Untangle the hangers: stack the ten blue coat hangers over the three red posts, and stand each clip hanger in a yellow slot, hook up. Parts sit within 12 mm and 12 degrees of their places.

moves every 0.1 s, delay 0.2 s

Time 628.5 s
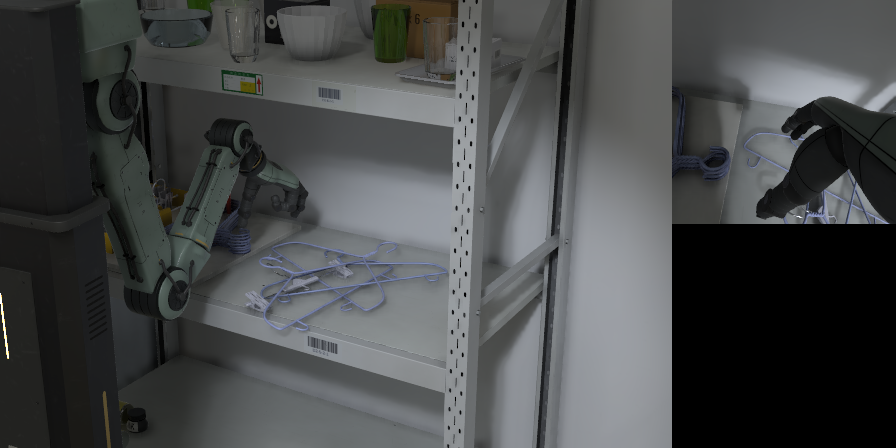C521 R467700782487596524588500548105t519494649i531618650m508618650r487548579e418704694

R514512455491525503500
R514512455491525504500
R513512457492524504500
R508508473495515502500
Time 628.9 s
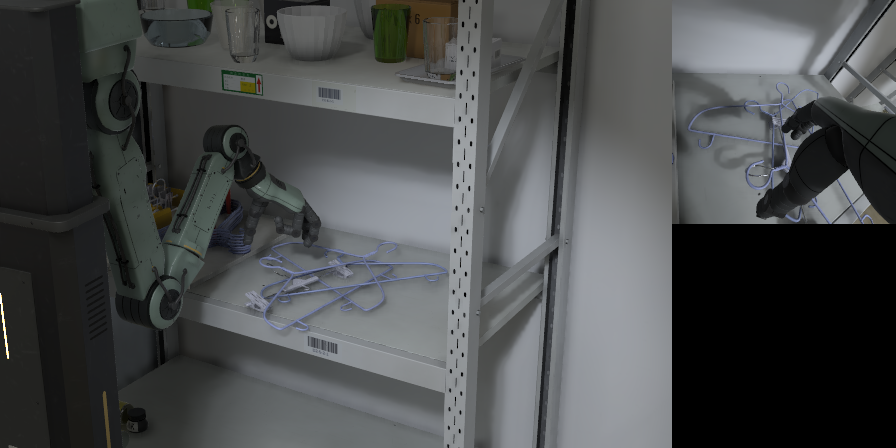C521 R473705761489598518599509510105t519494649i531618650m508618650r487548579e417705690

R503503491
hold
hold
hold
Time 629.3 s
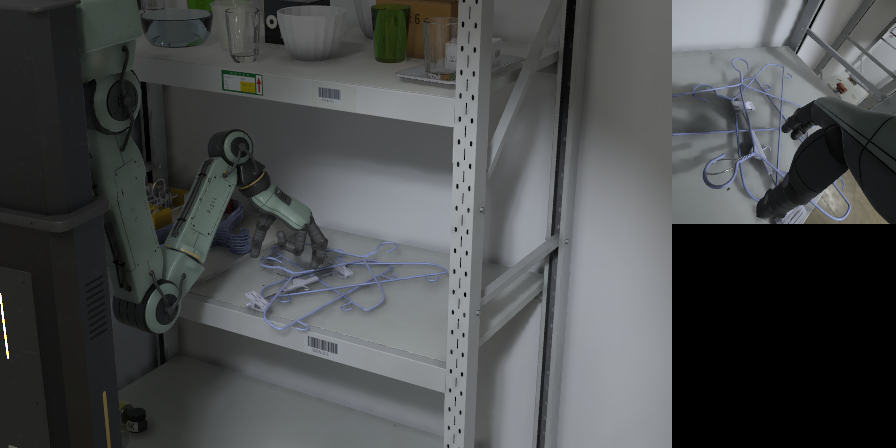C521 R476708751489598515599512491105t519494649i531618650m508618650r487548579e416706688

R500501500
Re498496497
Re497493495
Re496491494
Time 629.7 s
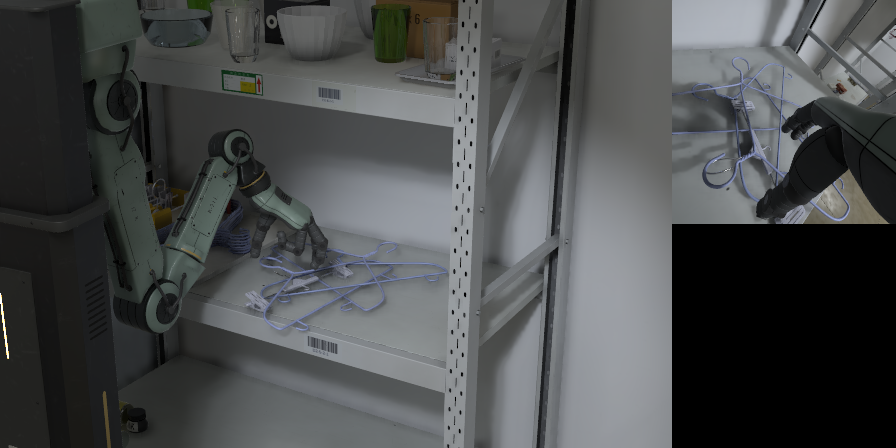C521 R476708751489598514599512492105t519494649i531618650m508618650r487548579e416705688

Re495490492
Re494487491
R500501500e493485490
Re493484490
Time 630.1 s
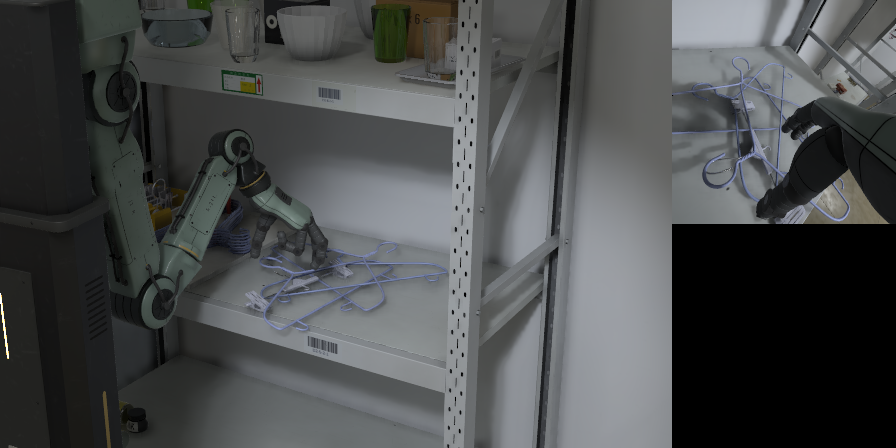C521 R476708751489598514599512492105t519494649i531618650m508618650r487548579e414700685

Re493483490
Re493482490
Re493481490
Re494481491
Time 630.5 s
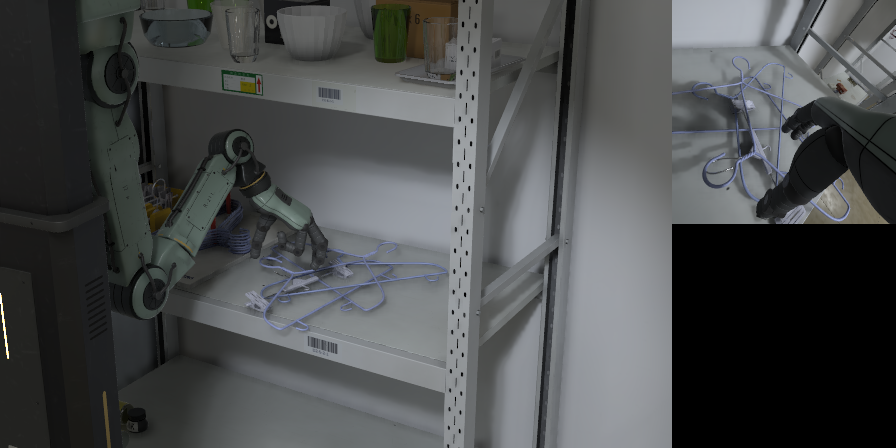C521 R476708751489598514599512492105t519494649i531618650m508618650r487548579e411693681

Re494481491
Re494481492
Re495481492
Re495481493
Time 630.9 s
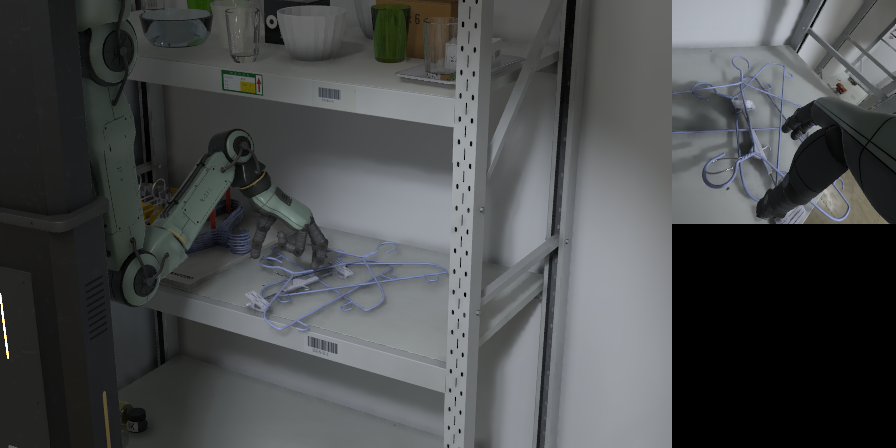C521 R476708751489598514599512492105t519494649i531618650m508618650r487548579e409684677

R499499500e496481493
Re496483495
Re497487496
Re498490497
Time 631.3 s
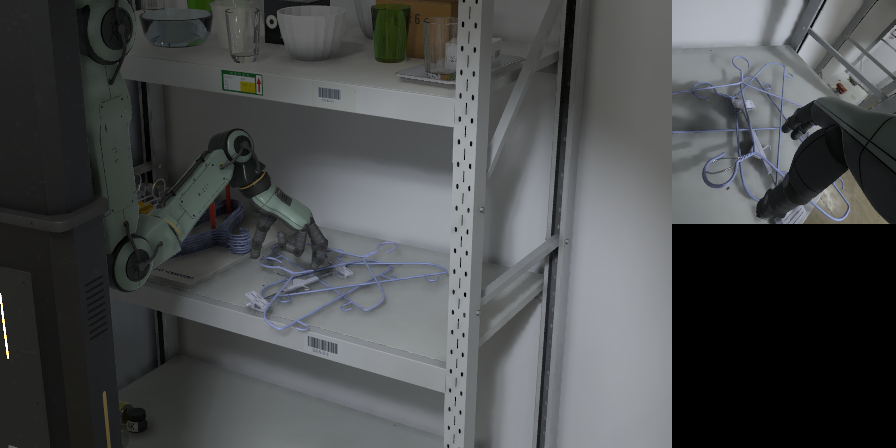C521 R476708752489598514599512492105t519494649i531618650m508618650r487548579e407676674

hold
Re499496499
hold
hold
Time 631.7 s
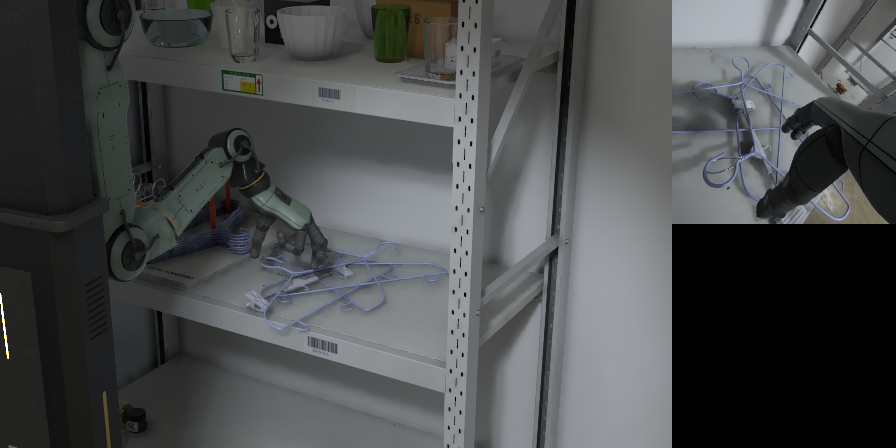C521 R476708751489598514599512492105t519494649i531618650m508618650r487548579e406673673

hold
R501499499t500499500m500501500
R502500495499503500500i500501500
R504502489498507501500m500501500
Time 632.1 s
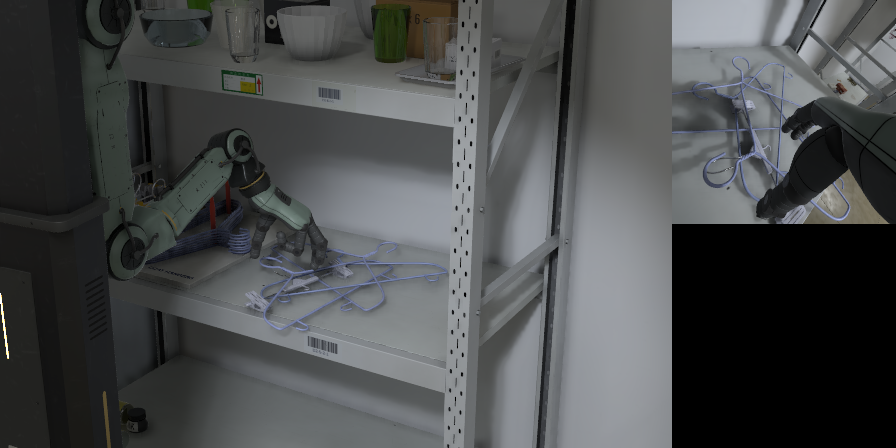C521 R476708751489598514599512492105t519494649i531618650m508618650r487548579e406673673

R507505480496512502500m500501500
R510508471495517502500
R512510466494519502500
R512511465494519503500
